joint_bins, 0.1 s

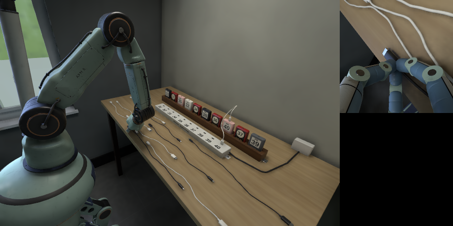R joints 5 32 132 77 47 11, 326 148 22, -1 71 -71, 1 -71 -71, 0, tips 0 -7 147, 7 3 147, -7 3 146. Torso joints 278. Base. Camera 28 -621 556, 53 70 -48, 81 -59 3

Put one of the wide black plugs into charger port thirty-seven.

128 122 129 124 129 134 0 128 128 128 128 128 128 128 128 128 128 128 128 128
